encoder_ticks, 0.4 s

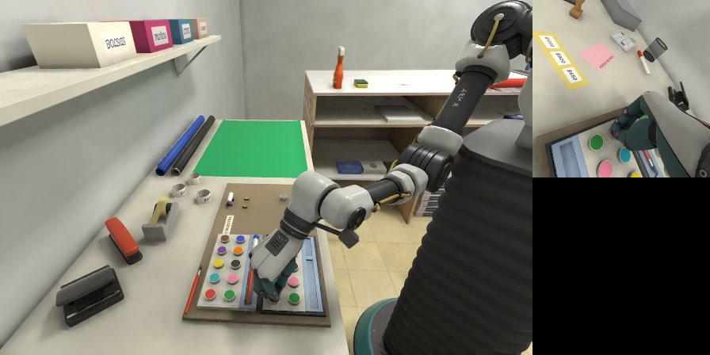R joints 30 -1 70 -1 -62 0, 609 -221 892, 2 0 -100, 100 0 2, 0, tips 15 43 124, 23 49 125, 6 49 124, -10 43 56, -22 42 51. Torso joints 441. Base. Camera 820 43 1374, -50 -69 -52, -80 60 -1
2391,2038,2840,2038,1344,2052,0,15,43,124,23,49,125,6,49,124,-10,43,56,-22,42,51,441,0,0,2048

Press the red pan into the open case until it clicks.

2389,2038,2853,2039,1322,2052,0,16,55,119,22,44,123,6,44,122,-11,43,56,-22,42,51,440,0,0,2048
